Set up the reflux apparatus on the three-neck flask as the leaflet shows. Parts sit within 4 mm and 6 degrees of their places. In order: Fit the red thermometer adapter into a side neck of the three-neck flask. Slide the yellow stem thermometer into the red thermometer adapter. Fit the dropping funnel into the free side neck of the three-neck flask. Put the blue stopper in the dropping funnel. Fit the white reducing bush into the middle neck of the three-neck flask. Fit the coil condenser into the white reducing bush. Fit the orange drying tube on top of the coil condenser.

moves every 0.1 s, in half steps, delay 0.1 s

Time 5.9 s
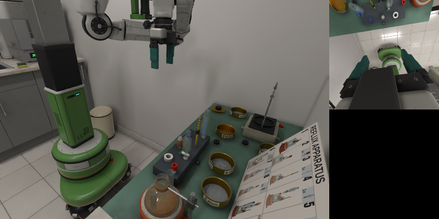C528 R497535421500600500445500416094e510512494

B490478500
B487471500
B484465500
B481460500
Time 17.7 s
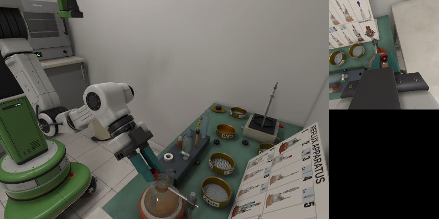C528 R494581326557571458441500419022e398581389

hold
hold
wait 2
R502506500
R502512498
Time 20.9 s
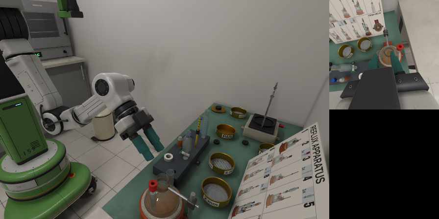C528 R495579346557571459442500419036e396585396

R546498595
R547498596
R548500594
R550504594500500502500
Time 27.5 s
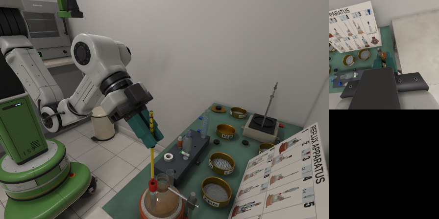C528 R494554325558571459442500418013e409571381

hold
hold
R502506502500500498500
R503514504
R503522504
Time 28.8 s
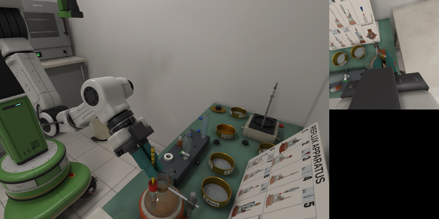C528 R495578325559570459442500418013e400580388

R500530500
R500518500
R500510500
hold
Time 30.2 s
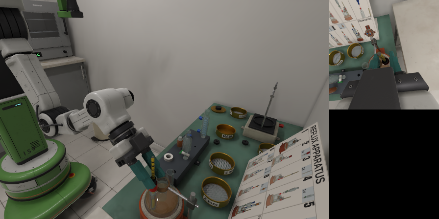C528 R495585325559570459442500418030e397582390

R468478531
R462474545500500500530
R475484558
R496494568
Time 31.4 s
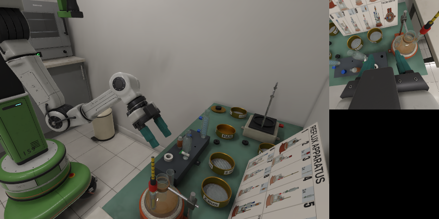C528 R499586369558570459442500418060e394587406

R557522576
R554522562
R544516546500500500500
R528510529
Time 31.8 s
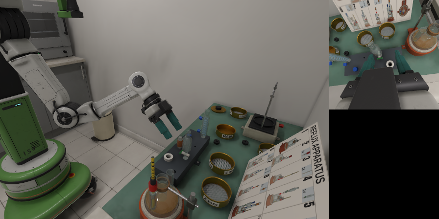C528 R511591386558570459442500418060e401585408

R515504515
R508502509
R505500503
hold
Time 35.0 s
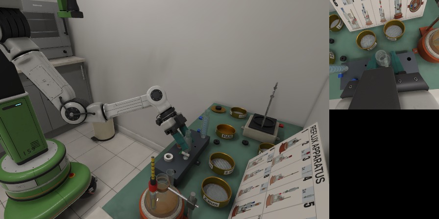C528 R525604384557571459442500419039e409580407

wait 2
R500488500
R500474500
R500456500
R500444498
R499428496
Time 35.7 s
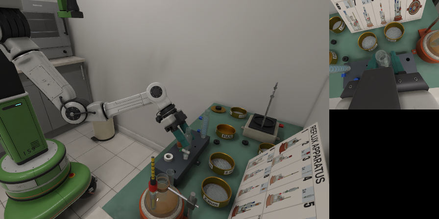C528 R525599384557571459442500419039e410579407

R496414493
R492406479
R484408464
R477418448
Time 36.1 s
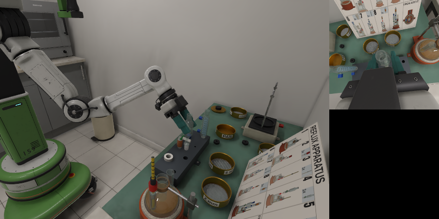C528 R524582382557571459442500419039e414576405

R467432431
R463452420
R459468413e487496460
R458480409
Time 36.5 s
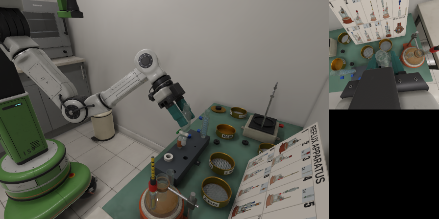C528 R518567368557571459442500418039e415574399

R456488409
R463504420
R470516435
R481522459
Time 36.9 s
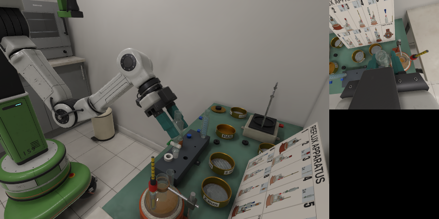C528 R510565351557571459442500418039e411574392

R487520478
R494516489
R497510495
hold
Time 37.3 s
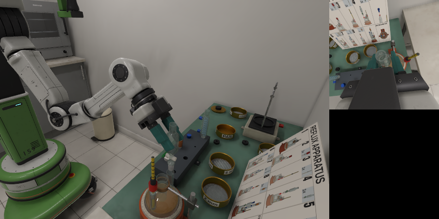C528 R507569342557571459442500418039e408576391

hold
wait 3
R500498502
hold
hold
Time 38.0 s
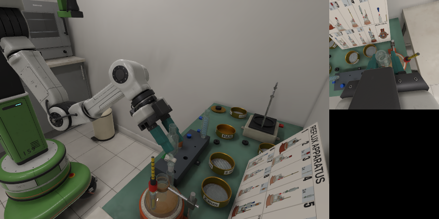C528 R507570342557571459442500419039e408576391

hold
R500506500500500502500
R498516500
R498522500
R500524500
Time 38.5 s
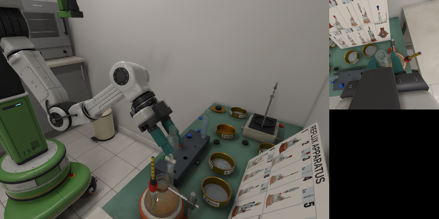C528 R506573342557572459442500419039e408576391

R500526500
R498526500
R498518500
R500510500
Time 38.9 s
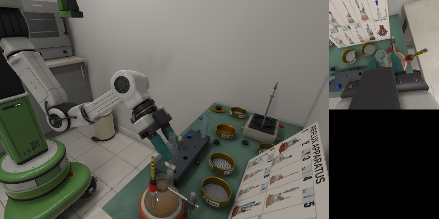C528 R506578342557572459442500419039e406578392

hold
R500502500
hold
hold
R500502500500500500513
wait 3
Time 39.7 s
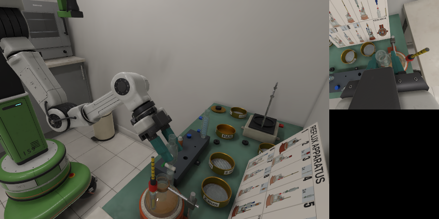C528 R506579342557571459442500419039e405579393

hold
hold
R493498506
R484494512
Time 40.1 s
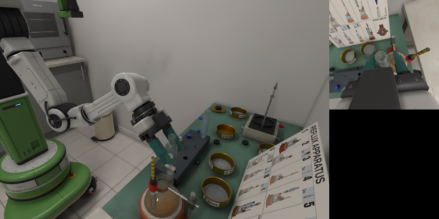C528 R507579342557571459442500419052e405579393

R468490525
R451486539
R448488554500500500492
R462494563
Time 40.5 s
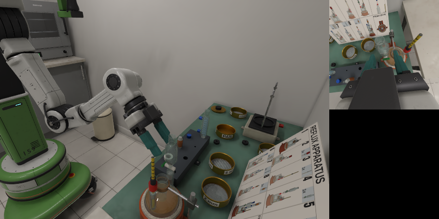C528 R500577347557571459442500419052e401582396

R485504575
R508516588
R524524595
R531528598
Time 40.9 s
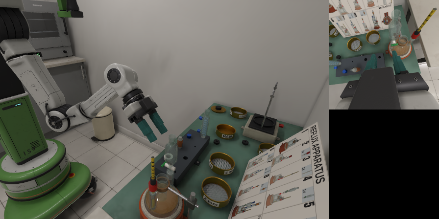C528 R496579366557571459442500419044e396586403

R531528600
R532528602
R532528602
R532528602
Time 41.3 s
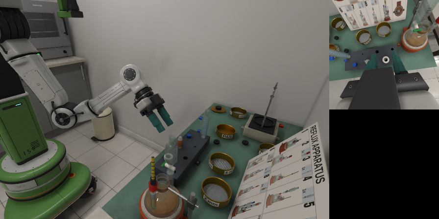C528 R503585387557571459442500419044e397586409

R535532599
R540536594e526490517
R545544587e530486514
R551554577
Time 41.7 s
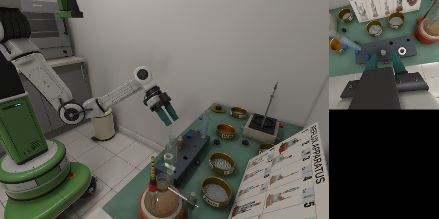C528 R509591406557571459442500419044e402585414

R555560566
R556560552
R547552537
R534538524
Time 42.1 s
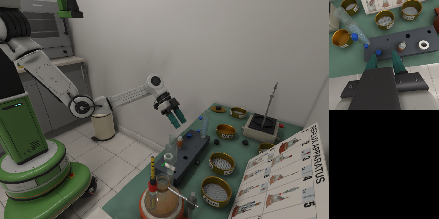C528 R522605422557571459442499419044e410580418

R519522514
R512510508
R505506503500500498500
hold
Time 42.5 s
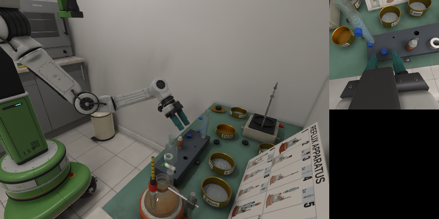C528 R526610425557571459442500419044e414577421

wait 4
R500500498
hold
hold
hold
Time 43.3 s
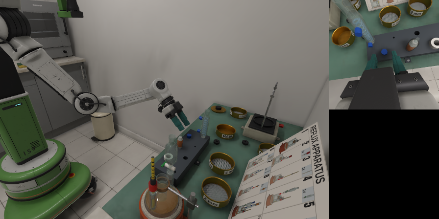C528 R526610425557571459442500419044e414577421

R505506495
R514516489
R521526483502498500500
R525530483
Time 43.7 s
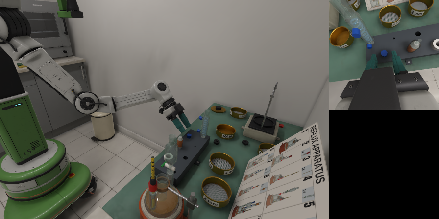C528 R528613423557571459442500419044e415577421

R523528483
R518522488500500500460
R511514492500500500460
R505508495500500500460
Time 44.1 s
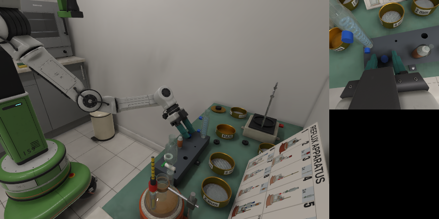C528 R532618420557571460442500418044e418574420

R502502498500500498460
hold
hold
hold
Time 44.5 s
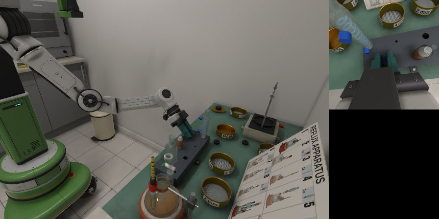C528 R533619420558571460442501418021e418574420

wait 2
R500486500
R500472500
R500456500
R500444500
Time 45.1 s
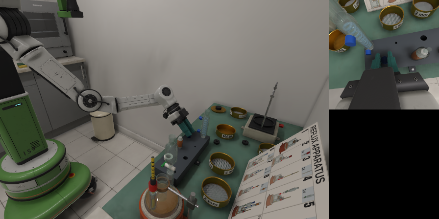C528 R533616420558571460442501418021e418574420

R497424496
R496410489
R493404477
R489404466
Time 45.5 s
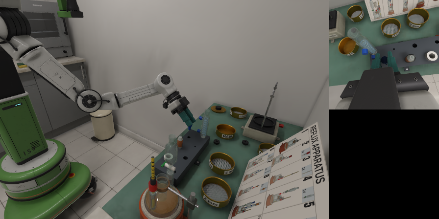C528 R532598418558571460442501418021e419573419

R482410451
R477420439e501498465
R475432428
R473438420
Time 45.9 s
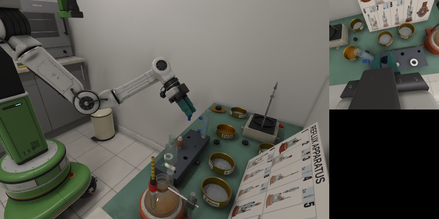C528 R528580406558571460442501418021e419573414

R470446416
R467448413
R468450415
R470448414
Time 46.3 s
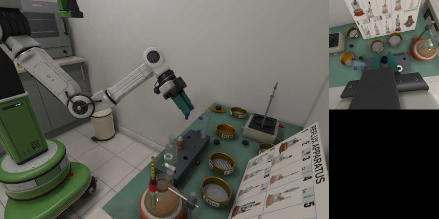C528 R522568388558571460442501418021e418573406

R470448414
R469448412
R470448414
R470448414
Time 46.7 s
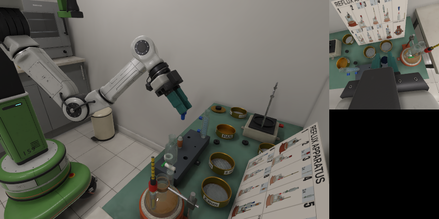C528 R516557369558571460442501418021e418571398

R467452413
R468462415
R472480424
R477500437
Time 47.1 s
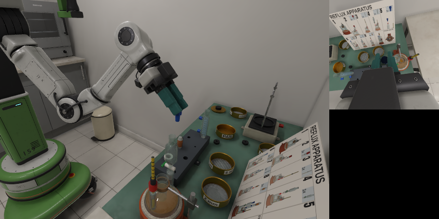C528 R509548351558571460442501418021e419567390

R485514456
R491522475
R496518489
R497510495
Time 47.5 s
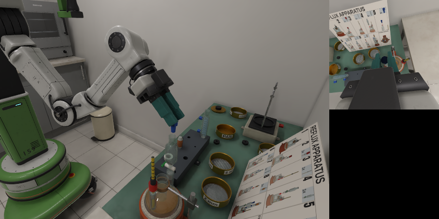C528 R507551343558571460442501418021e416568387

hold
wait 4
R500500502
hold
hold
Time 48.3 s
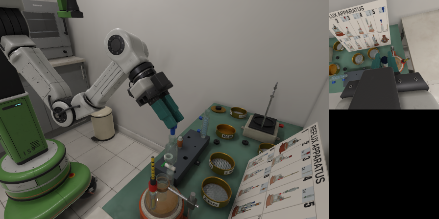C528 R506552342558571459442501418021e415569387

hold
R498506502500498502500
R498512502498498502500
R498518500
R498522500
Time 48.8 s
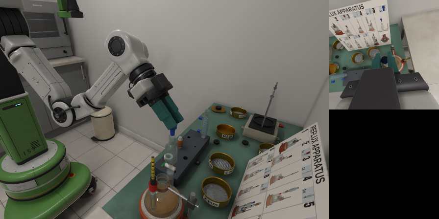C528 R506554343558571460443500418021e415570387

R500524500
R500522500e487510499
R500516500
R498510500
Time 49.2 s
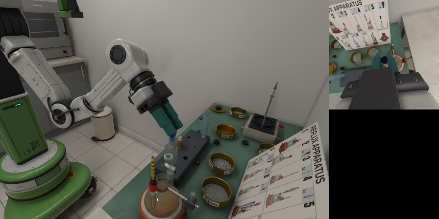C528 R506558343558571459443499418021e412572388

hold
hold
hold
R500500500500500500515
hold
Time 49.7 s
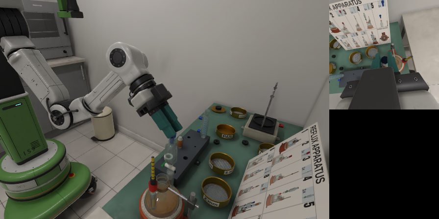C528 R506560343558571459443499418021e412573388

hold
hold
hold
hold
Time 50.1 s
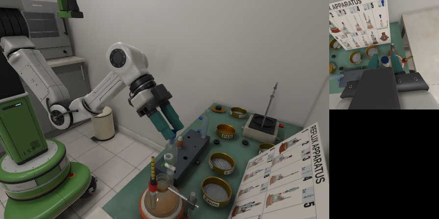C528 R506560343558571459443499418036e412573388

R495498503
R486494511
R472490522
R458486533500498500500
R457494538502494500520
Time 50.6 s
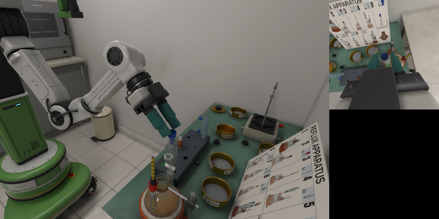C528 R503559345558571459443499418036e410574389

R469506535501488496500
R483524534501480494500
R491538535500472492500
R495546536502468491500
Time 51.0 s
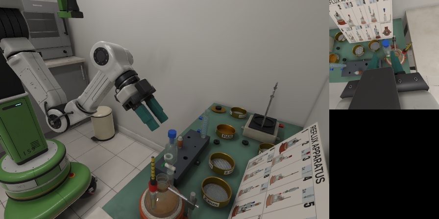C528 R496560352563569465450501413036e403580393

R495548536502466489500
R494548538500466490500
R494548538500466490500
R494548538502466489500
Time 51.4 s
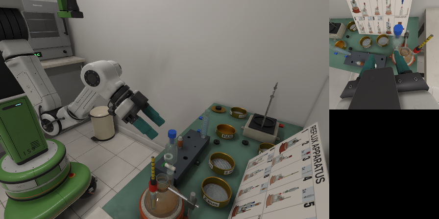C528 R495571360574565483474505404056e392587398

R494550538502464489500
R491550537502464489500
R491548537502466489500
R492548539502466489500
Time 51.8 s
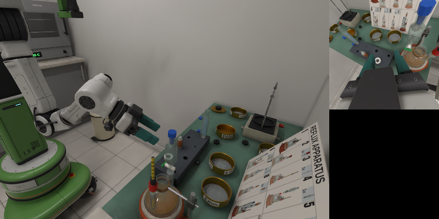C528 R493581369581558504500507400056e382591402

R492548539500466490500
R493548536500466492500
R495550534502464491500
R497548525502464489500
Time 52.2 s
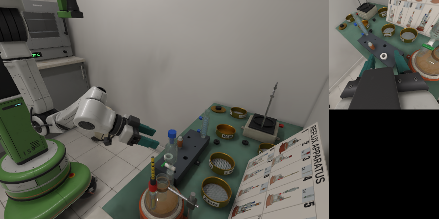C528 R491592377581552525526507404056e377593405

R503548516500466490500
R511546506500466490500
R518546496502464489500
R520544490502466489500
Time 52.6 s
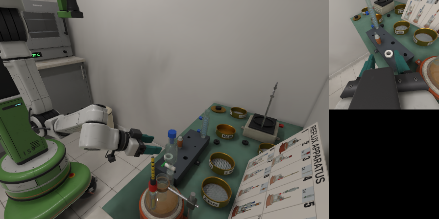C528 R492603381576546546550504414056e379592402

R520540488500470492500
R516532488499476494500
R511522492499482496500
R507512494500490498500
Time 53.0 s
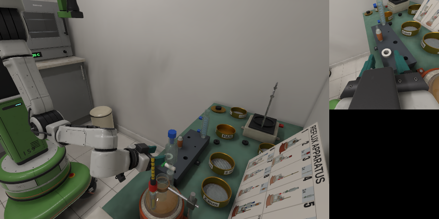C528 R497611378566541563569501427056e388587391

R504506497500496498500
R502504500500498500500
hold
R500498500500500500500
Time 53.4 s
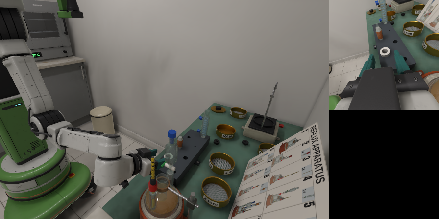C528 R498613378563539566572500431056e390585388

hold
hold
R508504509
R518510517
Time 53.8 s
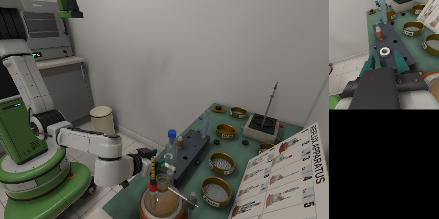C528 R498613378563539566572500431056e390584388

R526514525500500498500
R530516528
R528516529
R523514522500502500460
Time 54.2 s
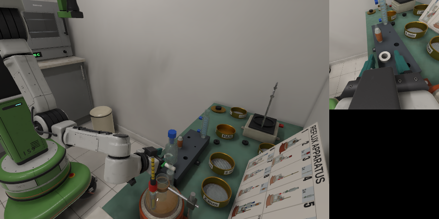C528 R504617383564539567572500431056e393584389

R513508514500502500460
R506504507500500500460
R503500504
R500500502500500500460
